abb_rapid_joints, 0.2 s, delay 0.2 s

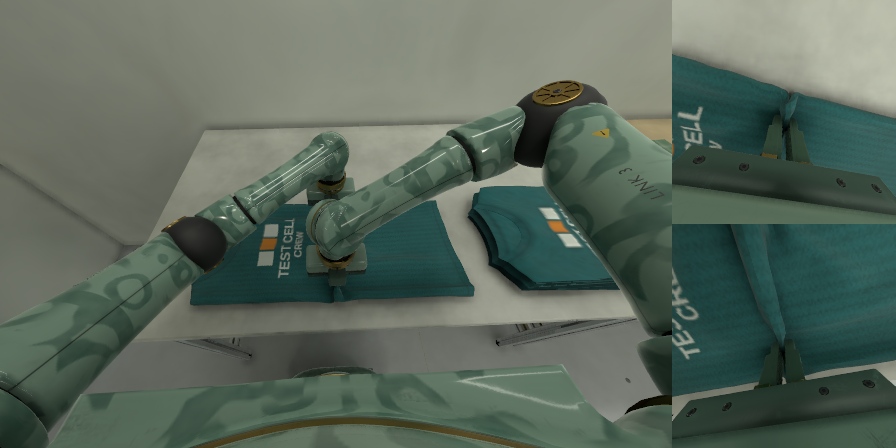R joints 99 10 -118 114 101 -76 126, 335 -14 16, 0 0 -100, 1 -100 0, 6. L joints 63 -1 -60 67 89 -124 -82, 517 -10 17, 1 0 -100, 1 -100 0, 7. Torso joints 329. Base. Head -3 54. Camera 141 -4 505, 58 -3 -81, -5 -100 0
T_ROB_R: MoveAbsJ [98.9,9.9,-117.6,113.6,101.5,-75.8,126.5], vmax, fine, tool0;
T_ROB_R: g_MoveTo 6.3;
T_ROB_L: MoveAbsJ [63.1,-0.9,-59.8,67.1,88.8,-123.6,-82.2], vmax, fine, tool0;
T_ROB_L: g_MoveTo 7.3;
Set_torso [328.8];
Set_base [0.0,0.0,0.0];
Set_head [-2.9,54.5];

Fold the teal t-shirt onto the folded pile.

T_ROB_R: MoveAbsJ [101.2,10.2,-116.7,114.9,104.1,-76.5,126.7], vmax, fine, tool0;
T_ROB_R: g_MoveTo 4.3;
T_ROB_L: MoveAbsJ [64.5,-0.7,-59.9,68.3,91.9,-126.9,-79.3], vmax, fine, tool0;
T_ROB_L: g_MoveTo 4.7;
